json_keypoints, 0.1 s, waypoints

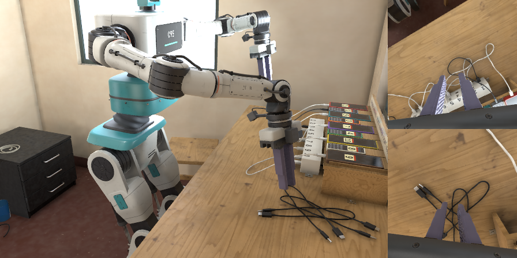R 601 -216 67, 22 -13 -97, 48 88 0, 24. L 435 307 213, 18 0 -98, 33 94 6, 30. Base. Camera 663 -1071 557, -35 86 -37, 93 37 0
{"right": {"points": [573.9, -201.5, 182.7, 590.3, -235.6, 66.8, 611.2, -197.3, 66.6]}, "left": {"points": [413.4, 307.2, 330.6, 443.7, 330.5, 214.2, 427.2, 283.8, 211.2]}, "base": [0.0, 0.0, 0.000]}

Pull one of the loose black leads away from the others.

{"right": {"points": [573.4, -200.6, 160.0, 592.5, -230.1, 44.1, 608.0, -201.4, 43.9]}, "left": {"points": [412.3, 307.3, 330.2, 443.3, 330.6, 214.0, 427.3, 283.8, 210.9]}}
